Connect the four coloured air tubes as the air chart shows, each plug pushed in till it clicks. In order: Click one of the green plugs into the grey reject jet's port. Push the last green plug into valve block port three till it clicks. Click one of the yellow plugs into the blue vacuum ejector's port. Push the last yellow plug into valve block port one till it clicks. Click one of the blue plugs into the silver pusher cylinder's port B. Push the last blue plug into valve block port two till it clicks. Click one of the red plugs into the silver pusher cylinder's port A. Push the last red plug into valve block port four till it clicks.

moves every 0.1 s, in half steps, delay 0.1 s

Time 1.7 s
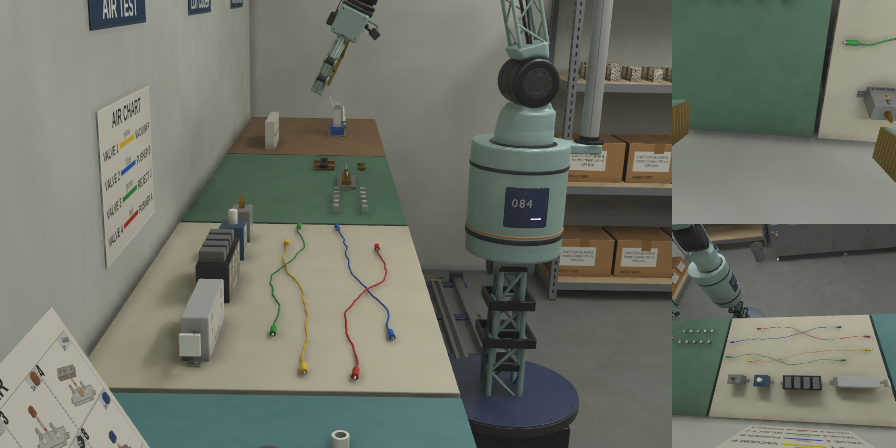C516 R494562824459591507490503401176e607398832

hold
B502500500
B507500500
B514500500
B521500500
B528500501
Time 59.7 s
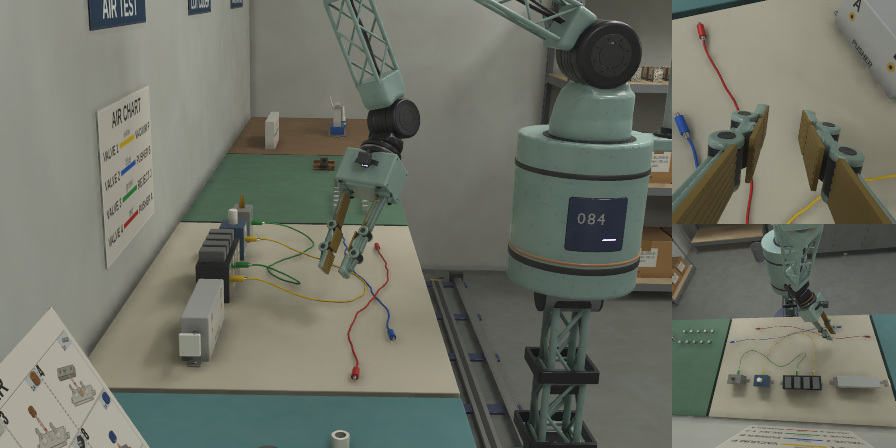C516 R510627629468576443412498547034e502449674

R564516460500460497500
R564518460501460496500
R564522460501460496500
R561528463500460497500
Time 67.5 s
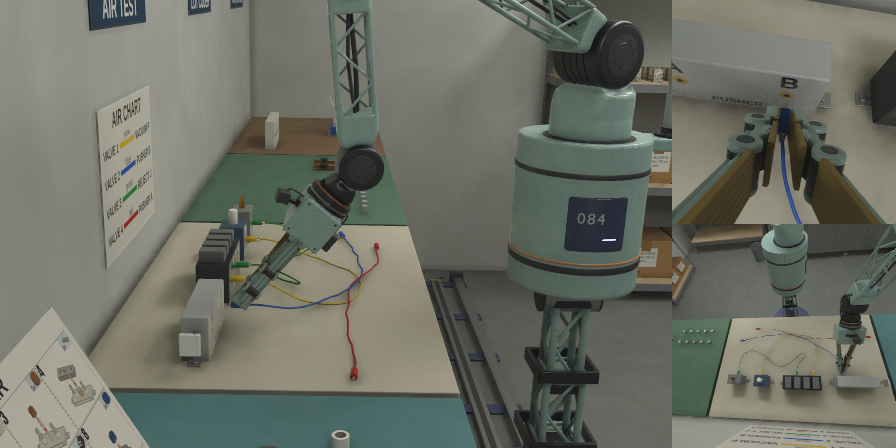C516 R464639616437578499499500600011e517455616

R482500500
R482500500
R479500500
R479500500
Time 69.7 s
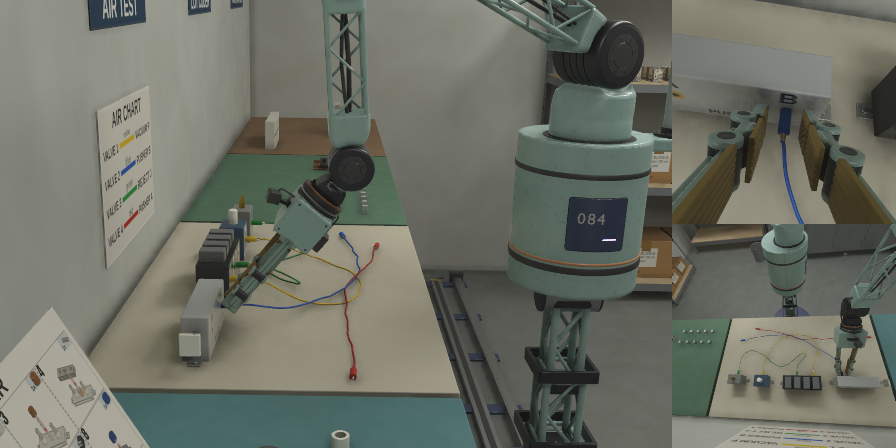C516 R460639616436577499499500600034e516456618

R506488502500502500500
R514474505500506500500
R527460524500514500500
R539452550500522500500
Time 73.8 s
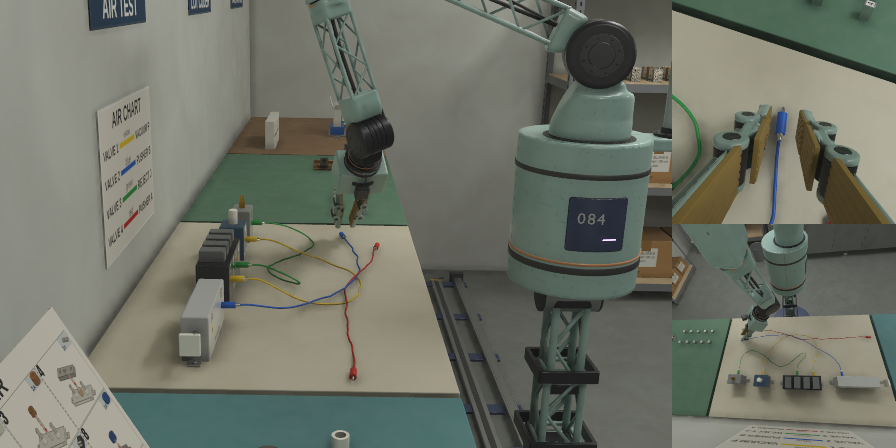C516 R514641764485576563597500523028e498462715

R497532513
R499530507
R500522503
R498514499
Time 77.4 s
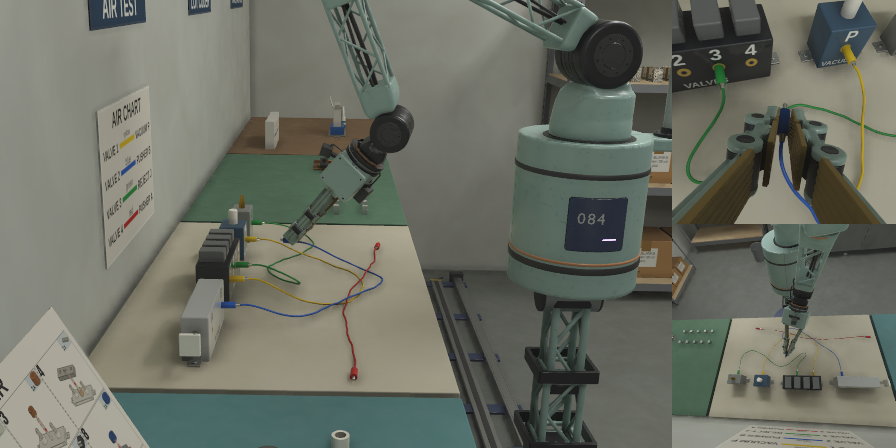C516 R484629687439576523533499594011e502452663

R448526402497462500500
R451532420497464500500
R455536439496470499500
R465532467496478499500
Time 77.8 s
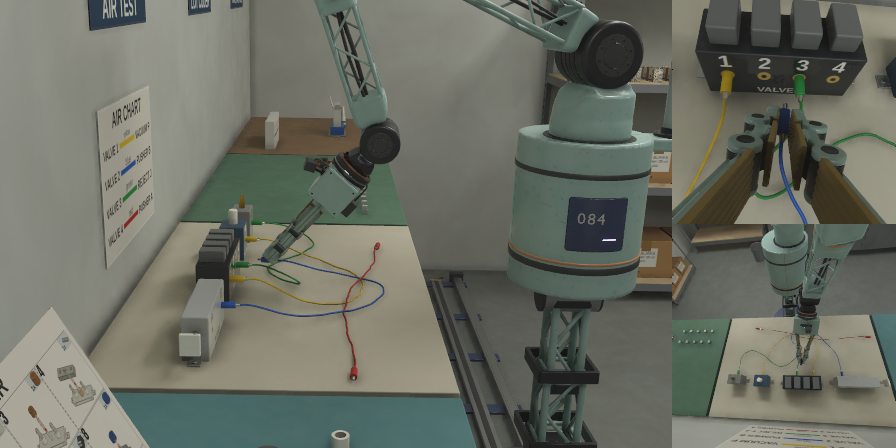C516 R473635669435576508509498600011e501456657

R476522485496484499500
R490512496
R496506502
R499502502499500502500
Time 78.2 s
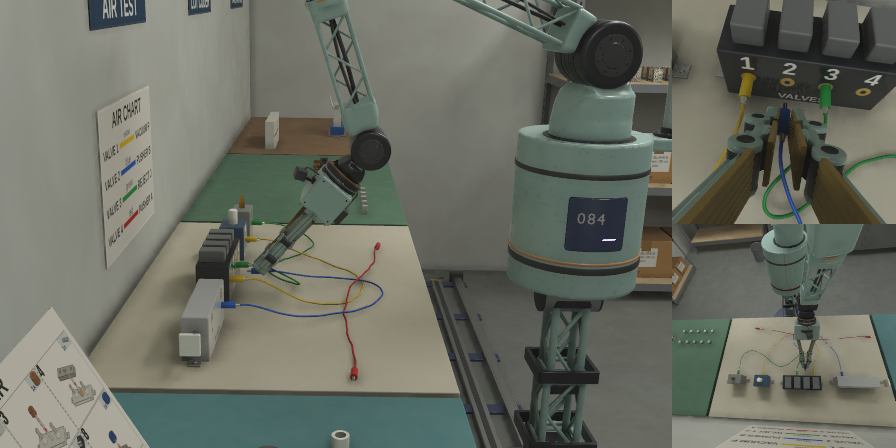C516 R469639666435576500500500600011e499459660

hold
hold
R492502501
R483502498
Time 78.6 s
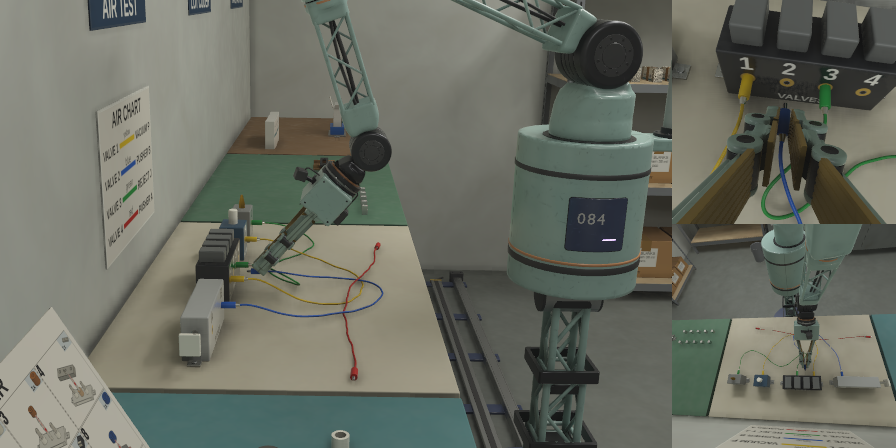C516 R469639666435576500501500600011e498460661

R476502497
R473500498
R476500500
R480500501
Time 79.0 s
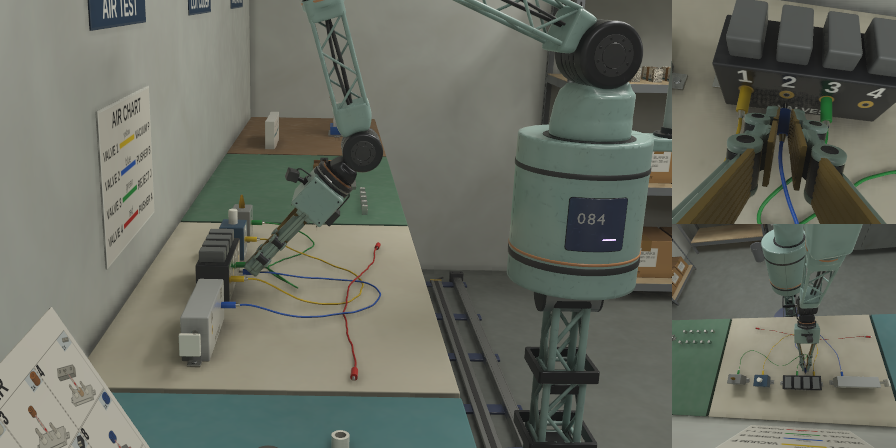C516 R464639665435576500501500600011e499459661

R484500500
R484498500
R482500500
R476500500
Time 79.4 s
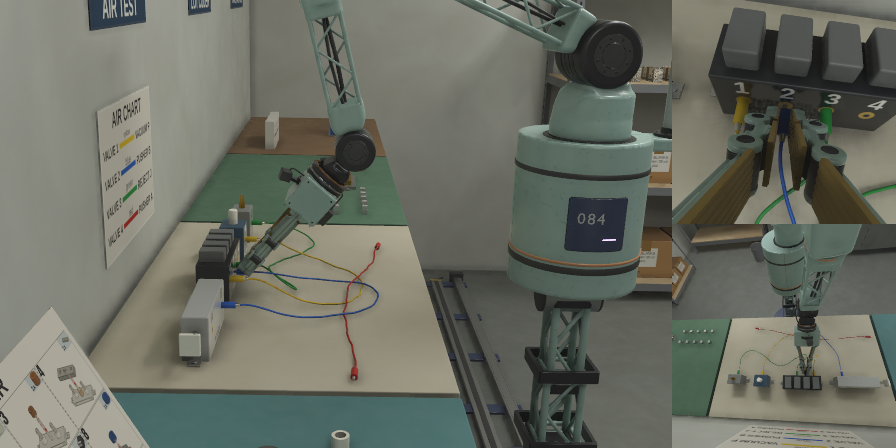C516 R461639666435576500501500600011e499458662

R476500500
R479500500
hold
R482500500
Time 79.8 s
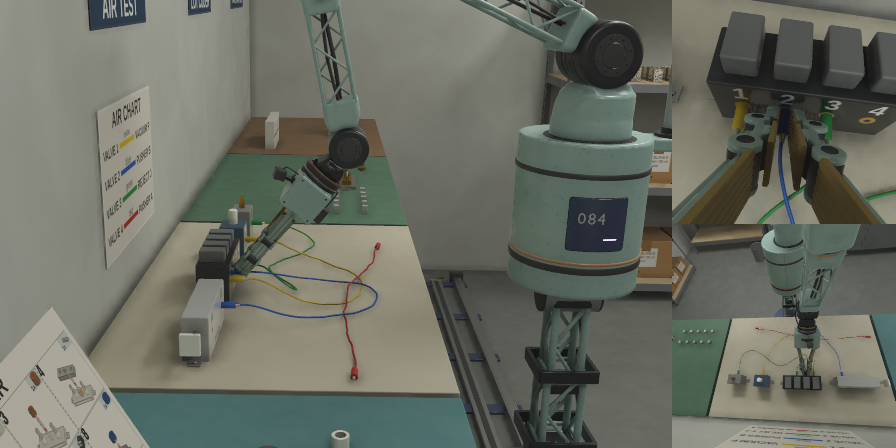C516 R460639665437577500500500600011e500457663

hold
hold
R487500499
R496498499
R500498500
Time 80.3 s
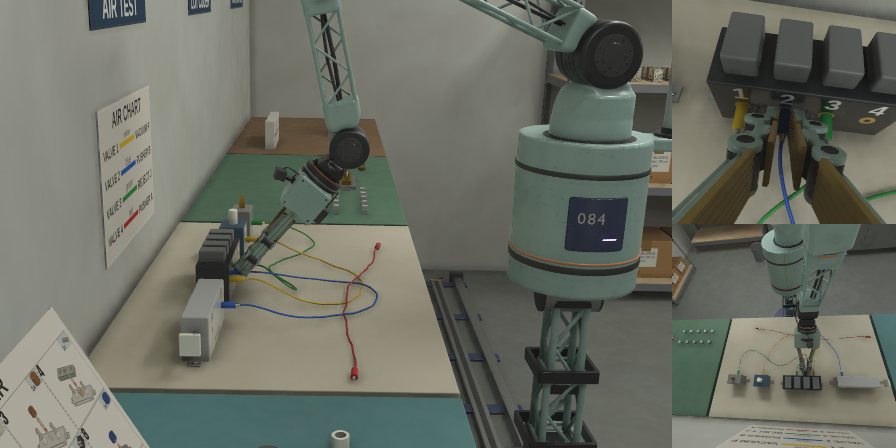C516 R460639665436577500501500600011e500457663

R504498501
hold
hold
R500500500
hold
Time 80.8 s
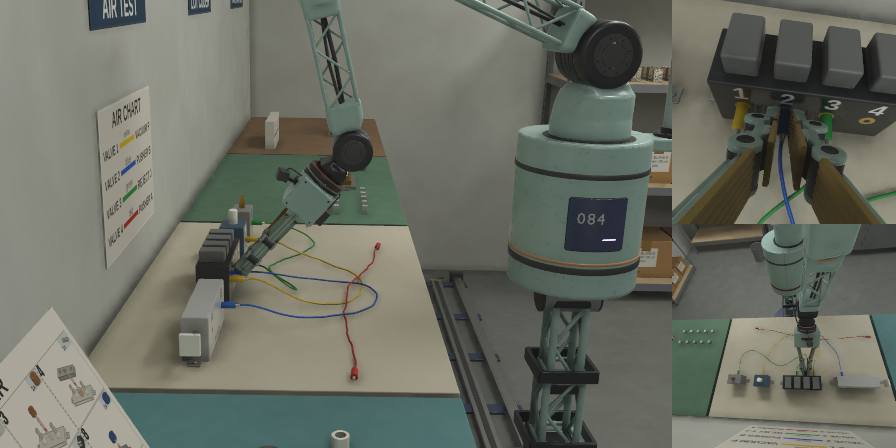C516 R460639665435576500500500600011e499458663

hold
hold
R500500500500500500522
hold
hold
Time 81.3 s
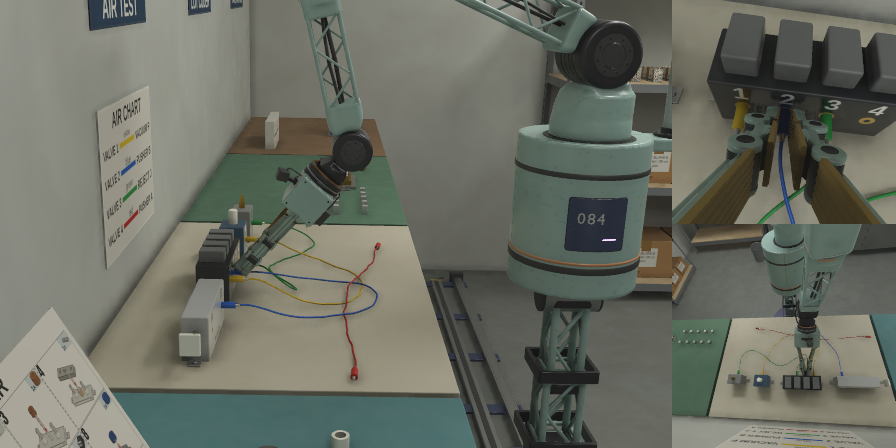C516 R460639665435576500501500600011e499458662

hold
hold
hold
hold
R507488501500496500500
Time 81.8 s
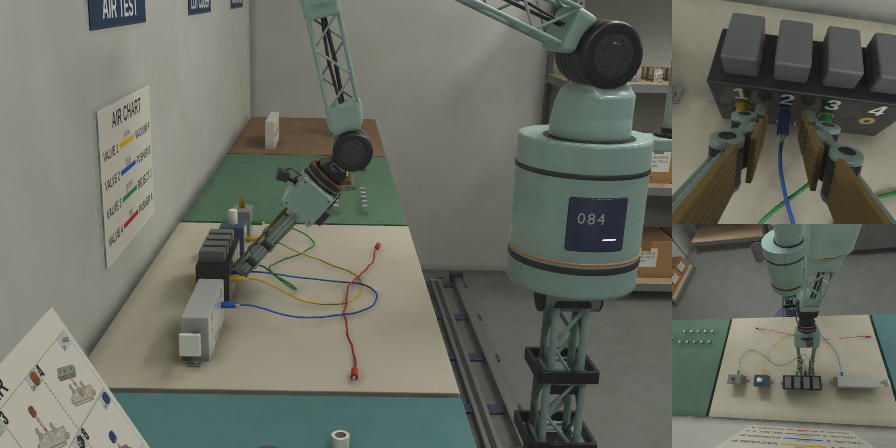C516 R460639665435576500501500600033e499458662

R515474498500490500500
R533456481500478500500
R548448460500468500500
R559452438500462500500
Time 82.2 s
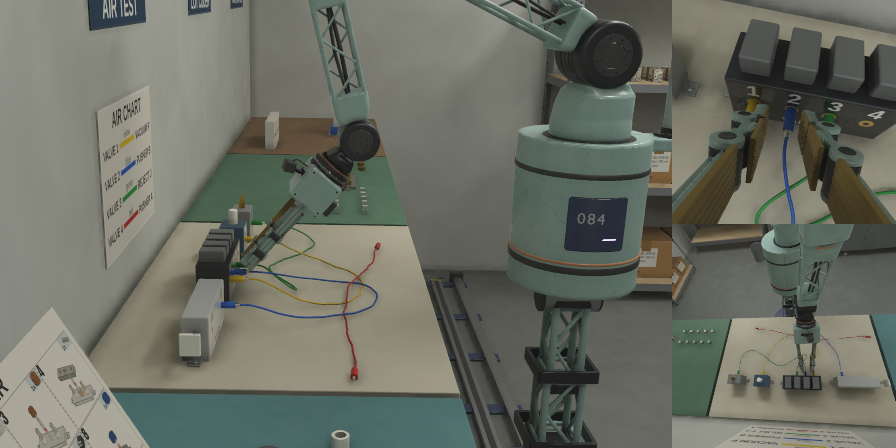C516 R465633663435576494490500600033e501454665

R562466419499460502500
R563482406497458500500
R561488402497458500500
R561492402497456500500
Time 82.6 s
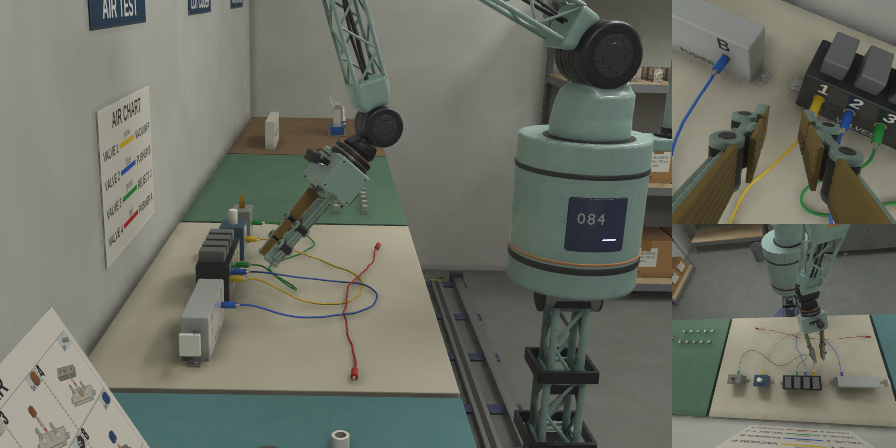C516 R477626646438575477464499593033e505447662

R560496401496456499500
R558500400496456499500
R558502400496456499500
R557504398496456499500
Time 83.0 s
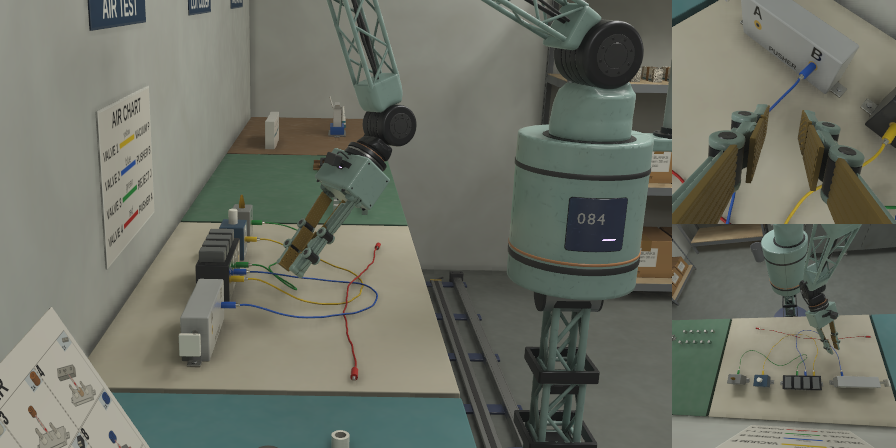C516 R489625626447575461439498579033e507447654

R555506400496456499500
R554508398497456497500
R554512398497456497500
R554516398497456497500
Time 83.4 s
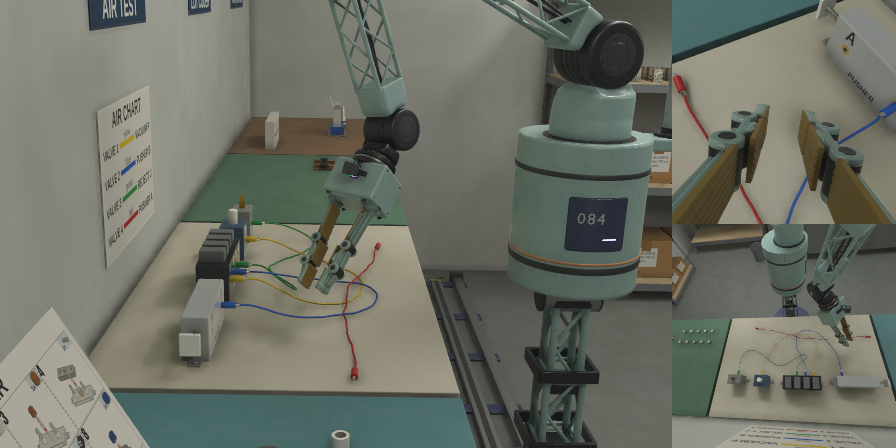C516 R501627606460575447419498559033e509448643

R555518400496456499500
R551522399496456499500
R551528401497456497500
R545536415497460497500
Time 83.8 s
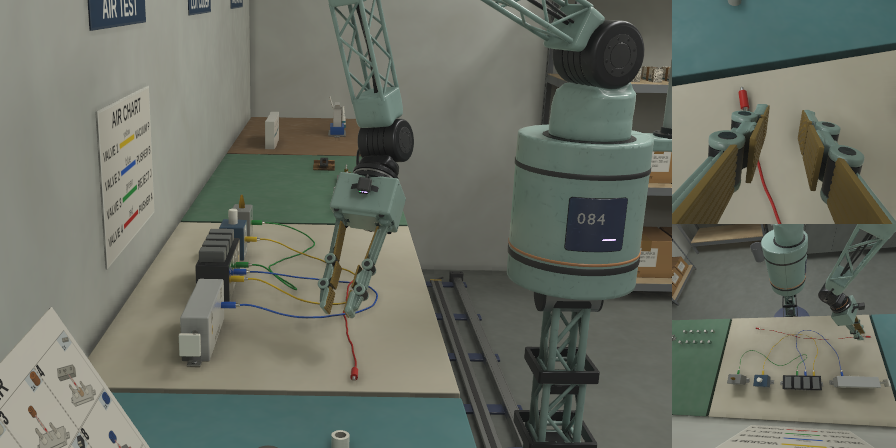C516 R511631585478575438405499533033e512450632

R535542432498466499500
R521538457497476500500
R511530478497484500500
R504518493
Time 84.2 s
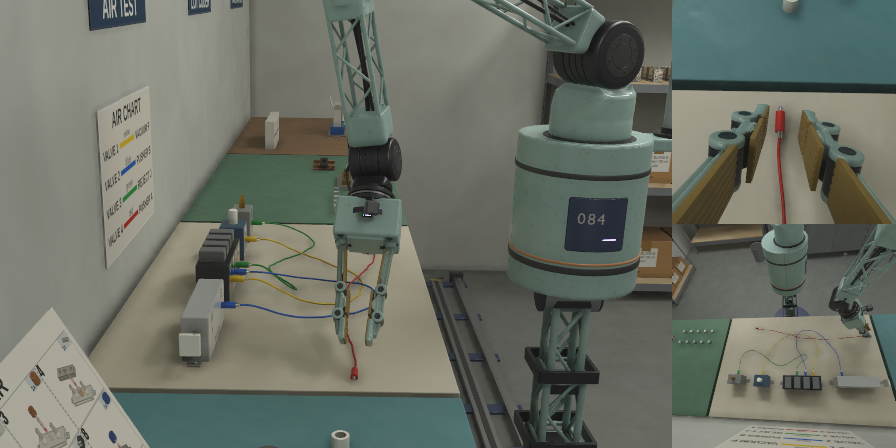C516 R518638573491575434401499513033e513457622

R500508497498496499500
R500502500
hold
R500500500500500500494
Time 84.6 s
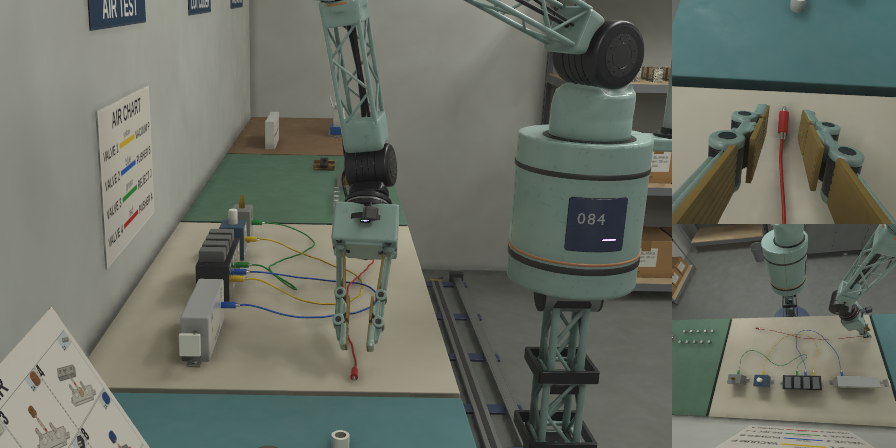C516 R518640573493574433400500510033e511460623

R498504496
R498512490500498500500
R496522486500496500500
R494530482500496500500
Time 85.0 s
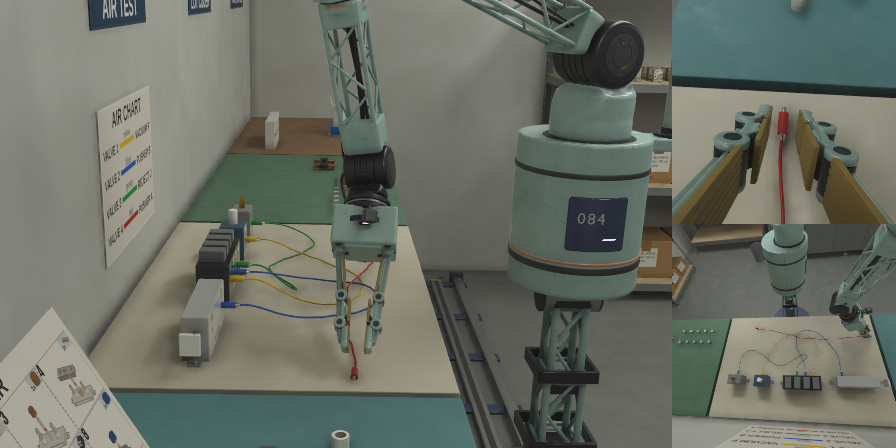C516 R518641572494574433400500509027e511461622

R495532485498496499500
R498530490500496500500
R500522497500496500500
R500514497
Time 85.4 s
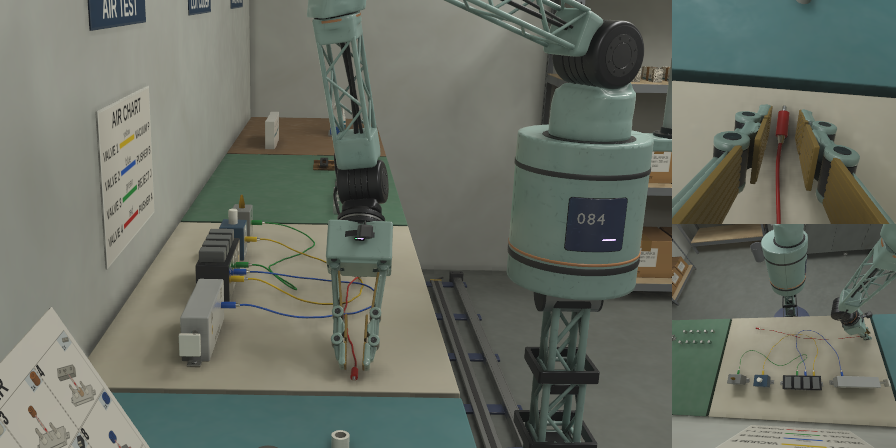C516 R517648569496574433400500506027e509467620

hold
hold
R500502500500500500473
hold
hold
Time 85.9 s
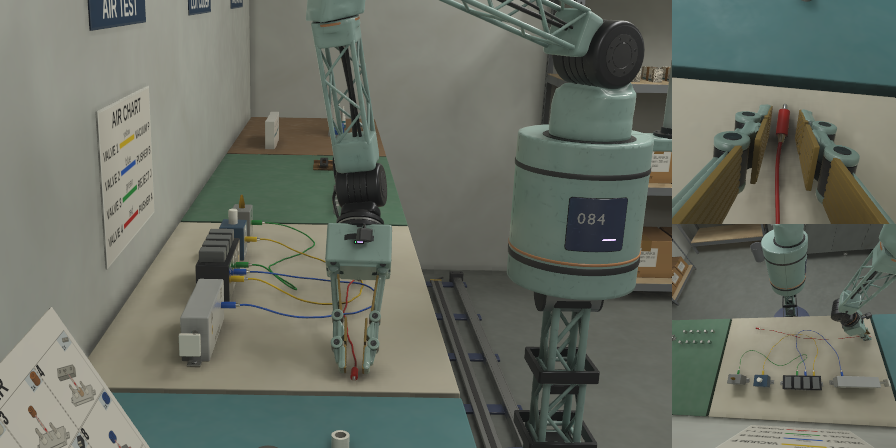C516 R517649569497574433400500505027e508469620

hold
hold
hold
hold
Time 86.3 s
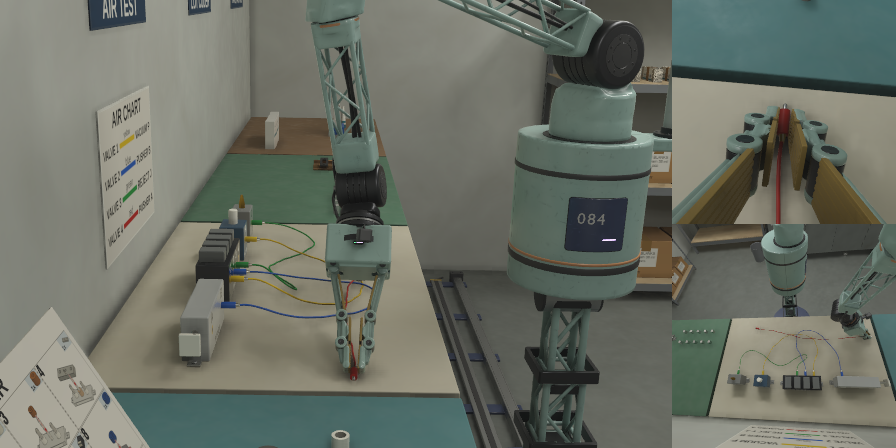C516 R517649569497574433400500505011e508469620

hold
R500494500500506500500
R500484500500512500500
R499468502500522500500
R493454502502530501500
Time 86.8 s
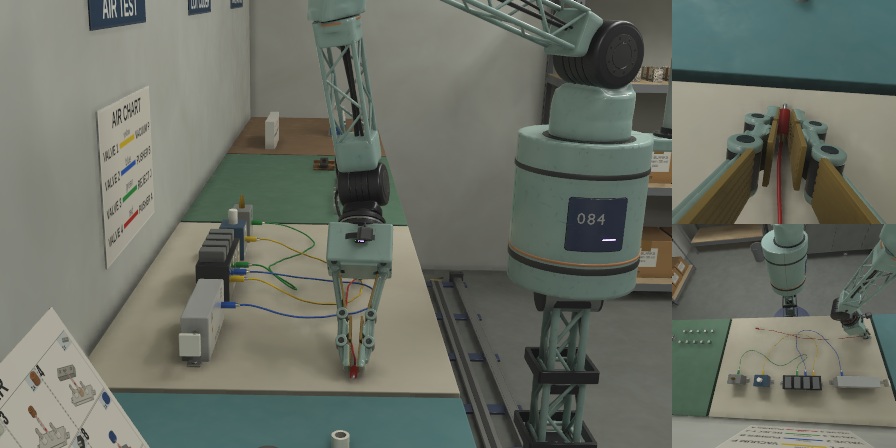C516 R517648569495574433400501509011e509468619

R483448507502536501500
R478450510502538501500
R468456515500538500500
R464462517499538502500
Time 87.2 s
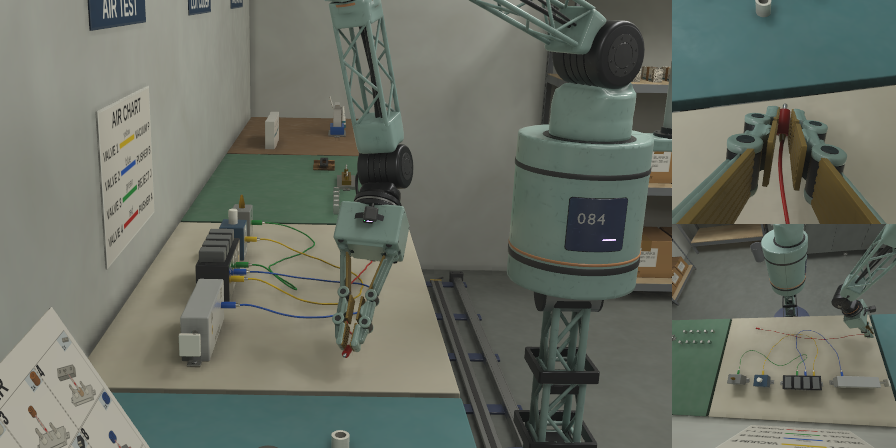C516 R514638570479574436405501531011e516458615

R457468519500540503500
R453474520500540503500
R451480523502540501500
R449484525502540501500
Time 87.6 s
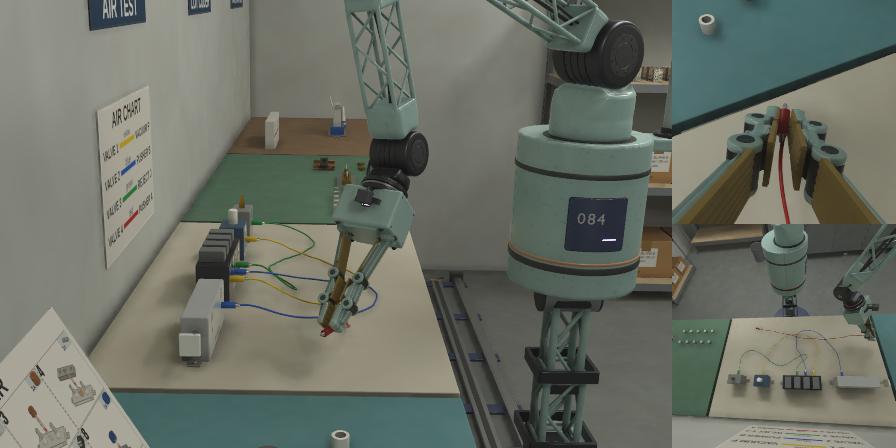C516 R506631574464574443417501555011e521452612

R449490522503542503500
R448494521503542503500
R446500522503542503500
R446502522503542503500
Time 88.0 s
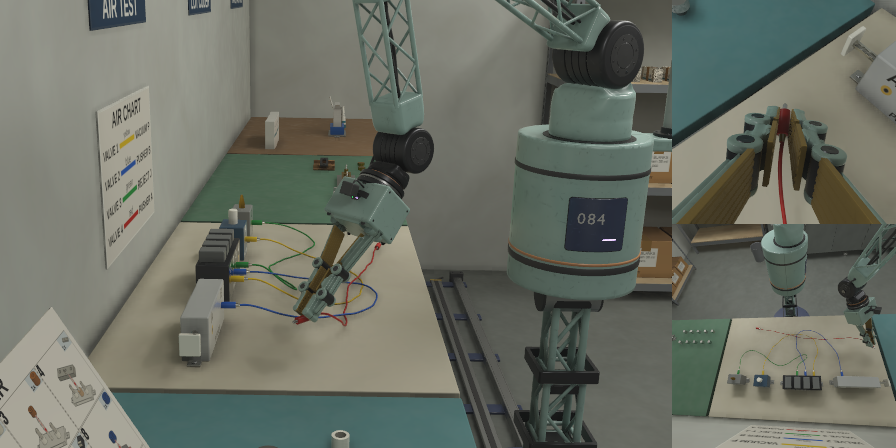C516 R496629579450574455435502576011e525449608

R446506519503542503500
R446510519503542503500
R447516518503540503500
R449520516504540501500
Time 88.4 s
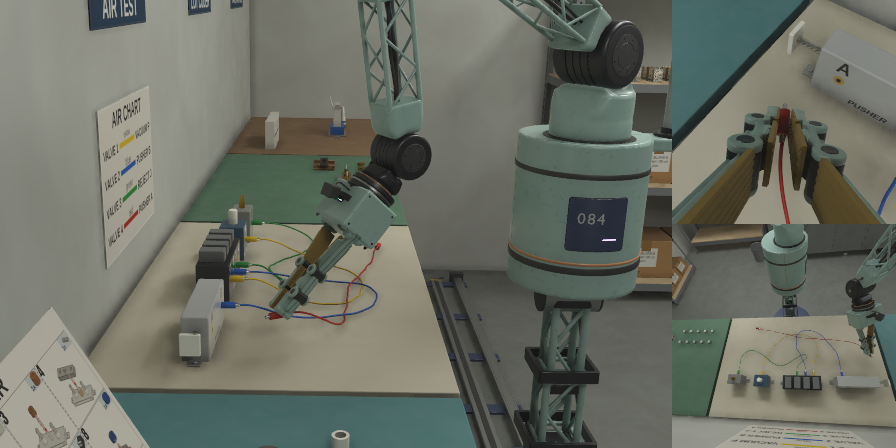C516 R485630583440574471458502591011e529449603

R451524513504540501500
R454528510502540501500
R462530507502536501500
R469528502502530501500
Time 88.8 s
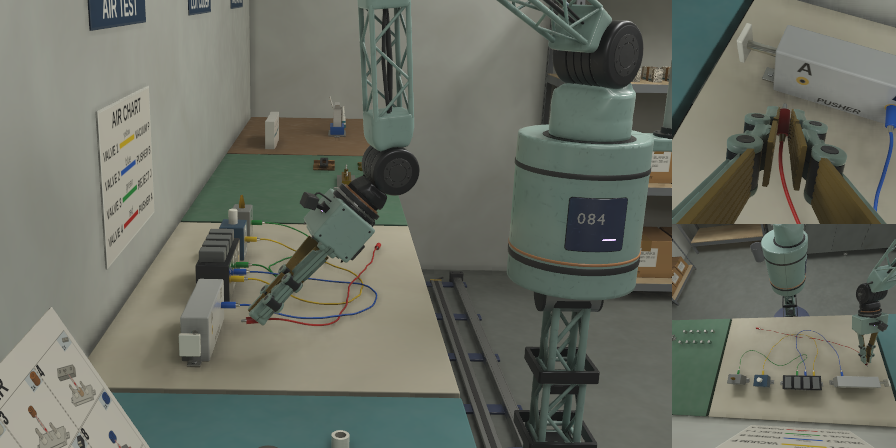C516 R475634586434574488483501599011e531453597

R482522500502522501500
R487514499502514501500
hold
hold
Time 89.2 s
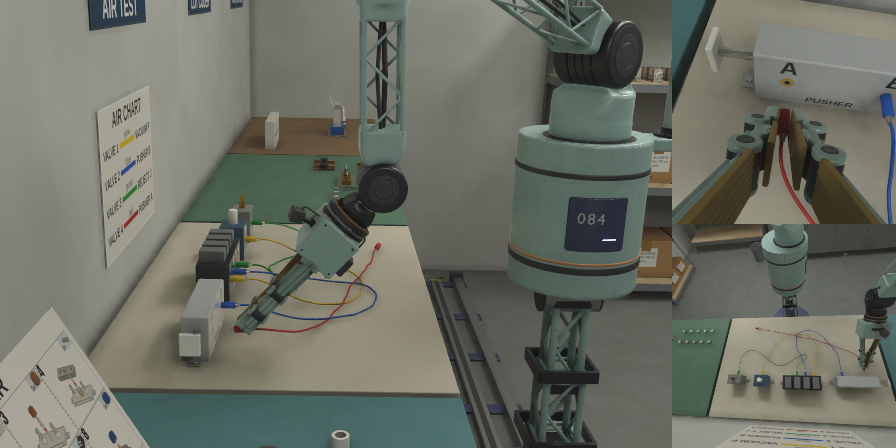C516 R470639587433574500500500600011e532458592

hold
hold
R491502498
R484500497
R476500497
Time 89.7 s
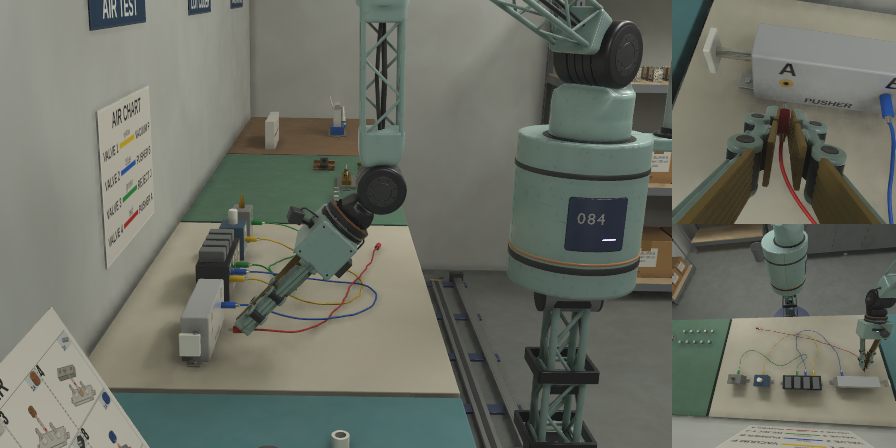C516 R469639587433574500500500600011e532459592

R474500499
R476500500
R479500500
R482498500
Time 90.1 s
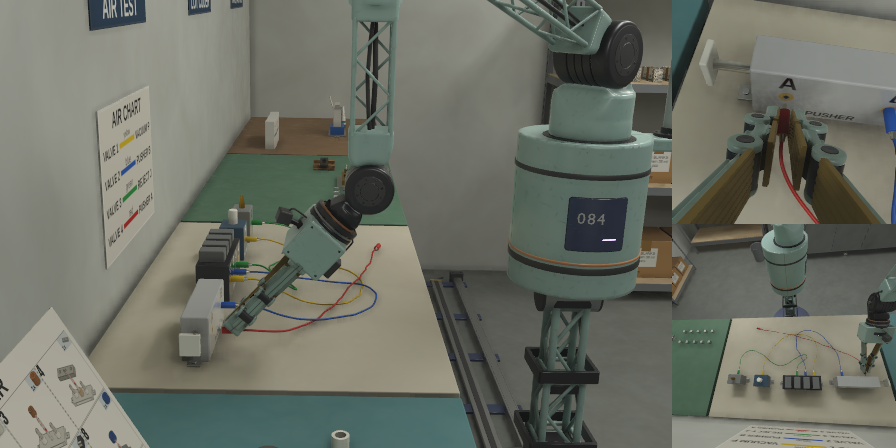C516 R464639586433574500500500600011e530459594

R484500500
R482500500
R477500499
R474500499
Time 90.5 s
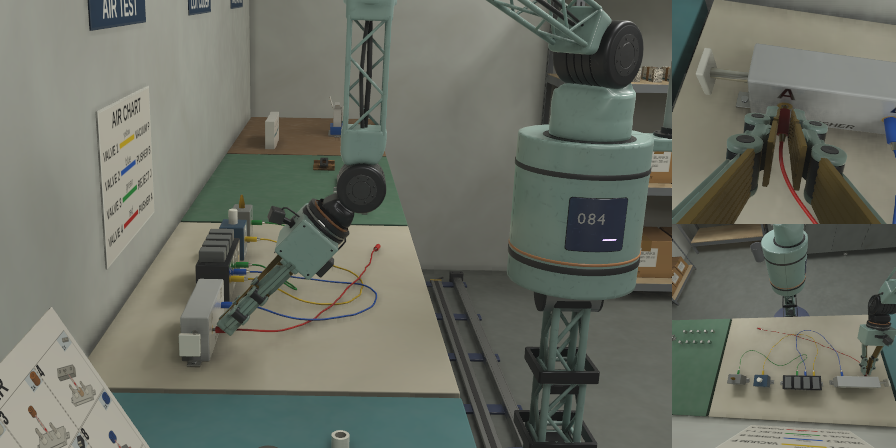C516 R462639586433575500500500600011e529459595

R476500497499500504500
R480502499
hold
hold
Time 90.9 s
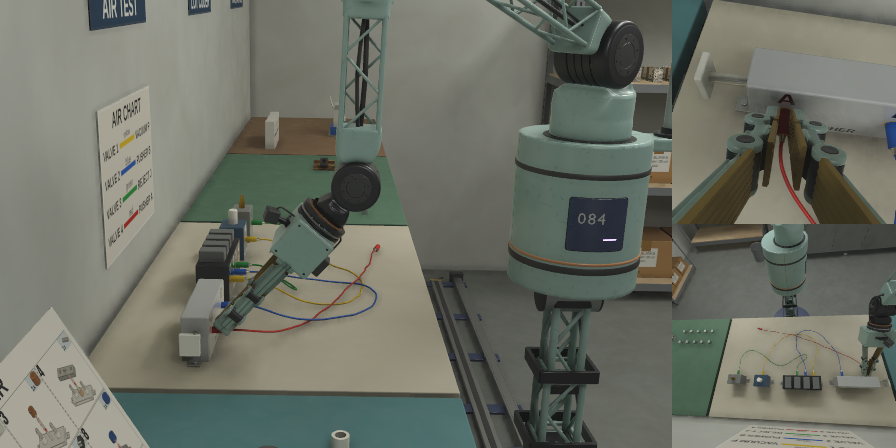C516 R460639586434575500500500600011e529459596

R489500498
R496500499
R501500498
R503500500
R503498500
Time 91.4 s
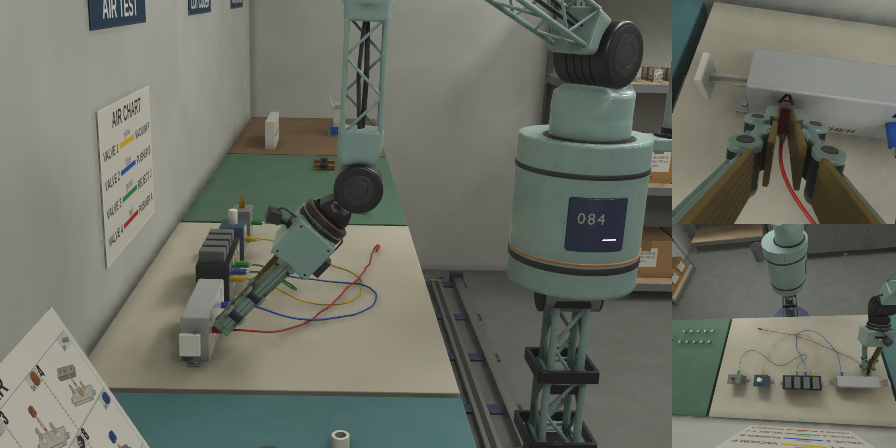C516 R461639586433574500500500600011e529459595

hold
hold
R500500500
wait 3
R501500498500500500522
hold
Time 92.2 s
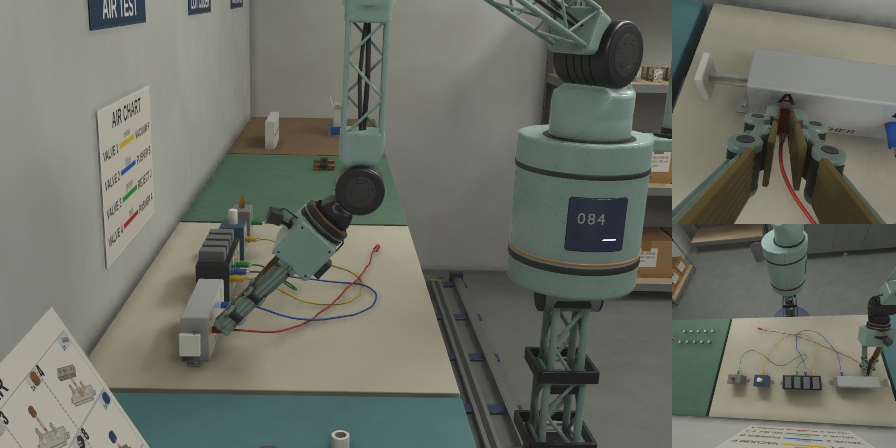C516 R461639586432574500500500600011e529460595

hold
hold
hold
hold
hold
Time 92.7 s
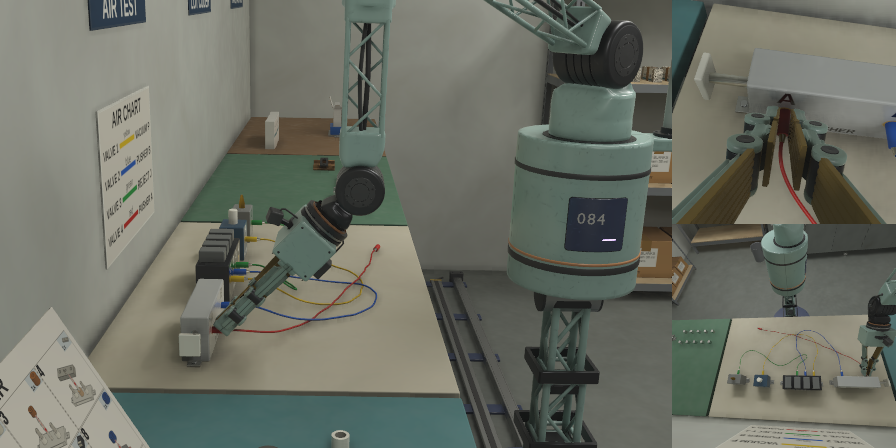C516 R461639586432574500501500600014e529460595

hold
R502494501
R509482502501504498500
R521466513501510498500
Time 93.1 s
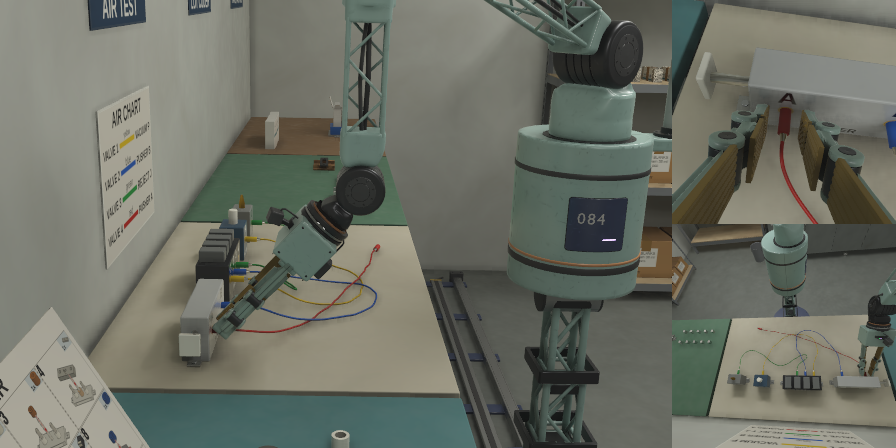C516 R461639586432574500500500600033e529460595

R539454534501518498500
R550452562498526499500
R554462581498530499500
R553476594501530498500
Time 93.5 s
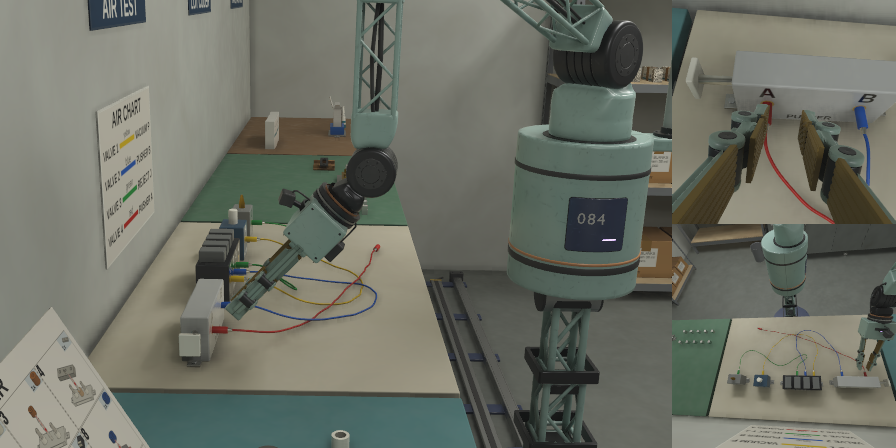C516 R468631592434574507511501599033e534451595

R552486601504530498500
R551488603504532498500
R550492604503532497500
R550496604503532497500
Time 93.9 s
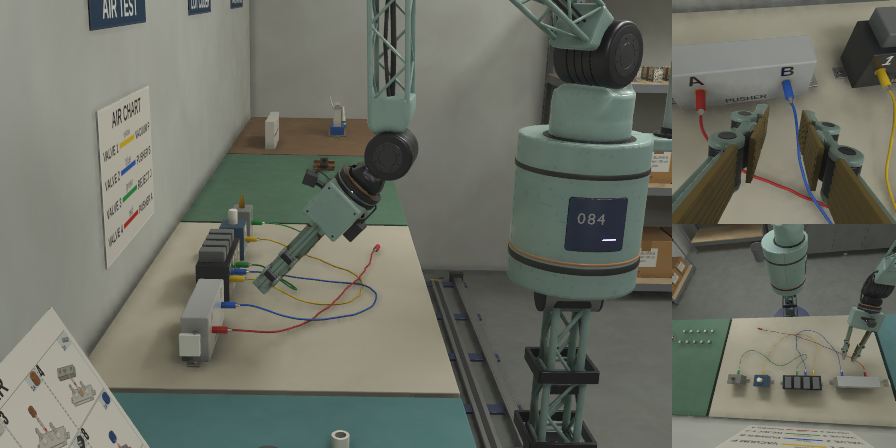C516 R479627612437575519531501595033e535445599

R551496606503532497500
R550498604504532498500
R548498606503532500500
R547500607501532498500
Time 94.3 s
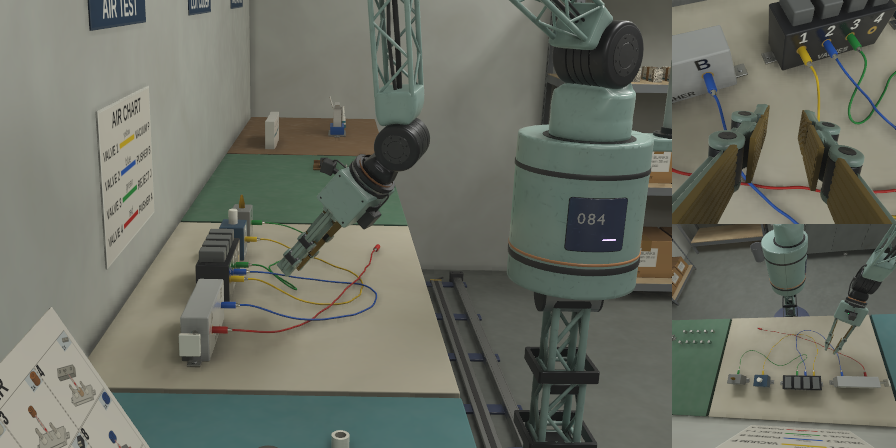C516 R489625633443576531549501587033e533443604

R547500607503532497500
R547502607503530497500
R546504606503530497500
R547504607503532497500
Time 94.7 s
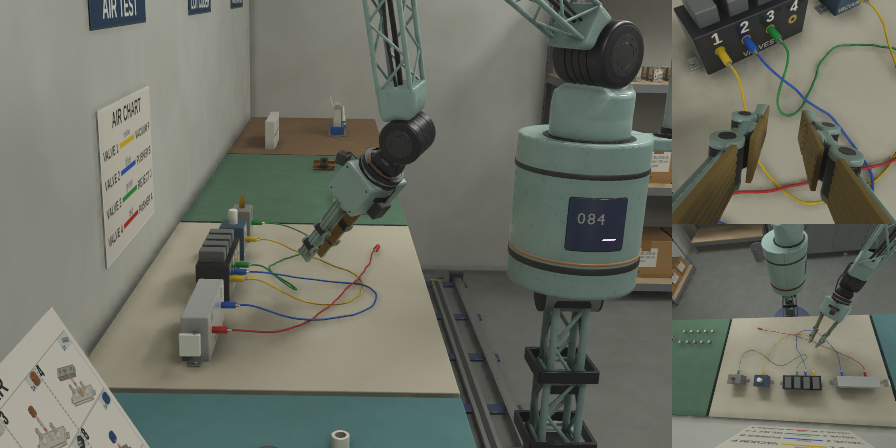C516 R499625654451577541566502575033e527443611

R546504606501532498500
R548506606501532498500
R546508606501530498500
R546508606503530497500
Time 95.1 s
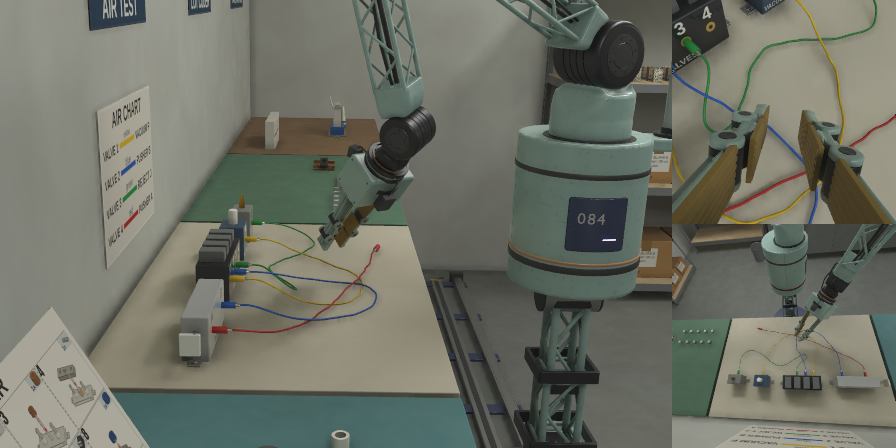C516 R508626676461578550580502560033e519445623

R546510606503530497500
R547510607501530498500
R546512606501530498500
R544512605501530498500
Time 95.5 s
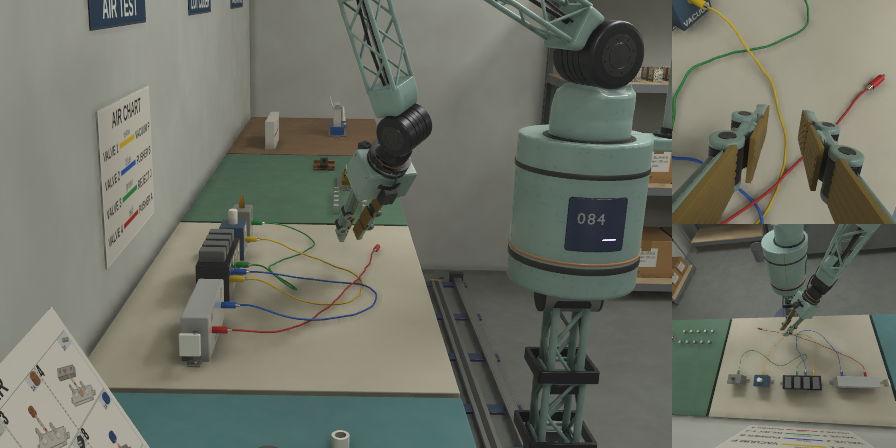C516 R517628697473578556590501543033e510449639

R545516603501530498500
R545518603501530498500
R544524602501530498500
R539526595501528498500
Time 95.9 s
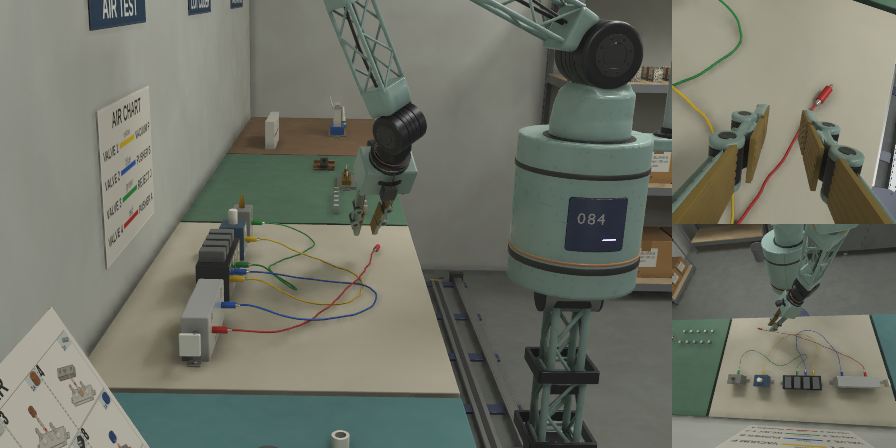C516 R527631719485579560597501523033e502453661

R534530580500524500500
R525532559500518500500
R515528534500512500500
R508520515501508498500
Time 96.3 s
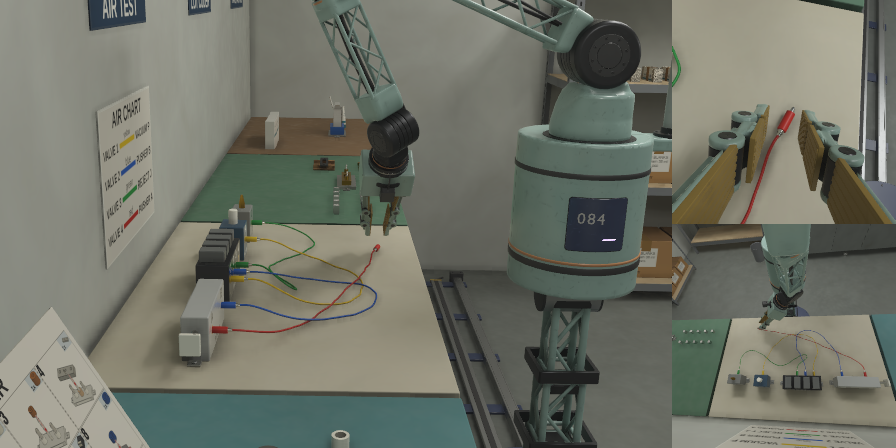C516 R534637736496579561600501506033e496460683

R502510504
hold
hold
hold
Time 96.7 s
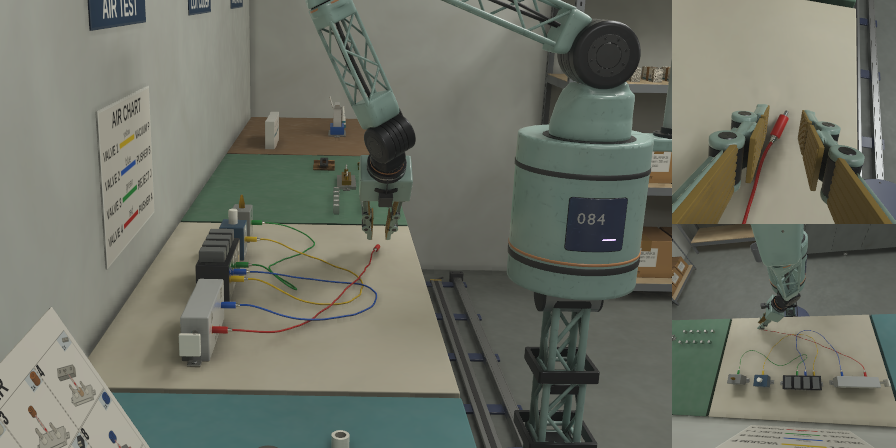C516 R535640738498579561600500503033e495463685

R496504505500506500495
R492512506500514500500
R491522508500524500500
R492532506500532500500
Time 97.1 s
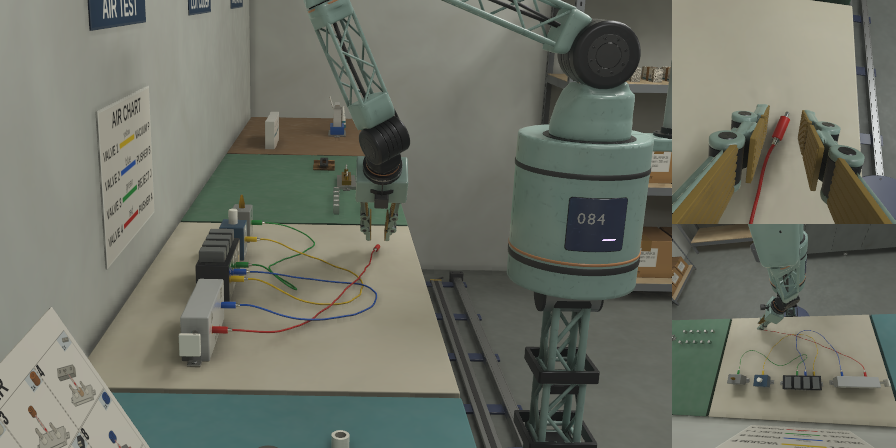C516 R534642739502579562600500496029e495463686

R493534505500532500500
R496530502500528500500
R498520499499518502500
R498512499499512502500
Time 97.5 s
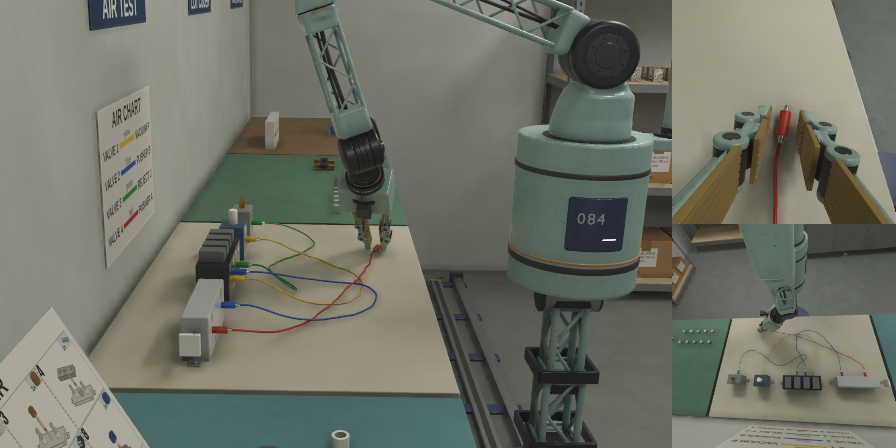C516 R533648739516578560597500475028e493466688

hold
hold
hold
R500502500499498502490
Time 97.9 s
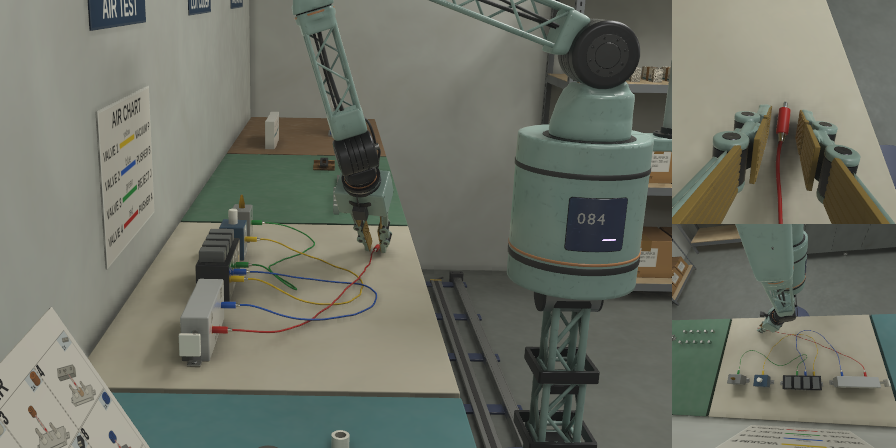C516 R533649739518579559596500471028e493467689

R500502500499498502490
R500504500500500500490
R499502502500500500482
hold
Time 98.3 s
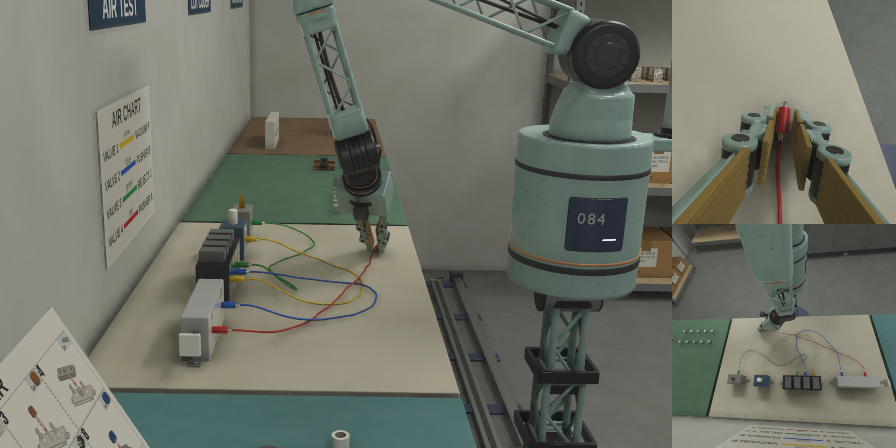C516 R533649739518579559596500471015e493467689

hold
hold
hold
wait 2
R500492500500494500500
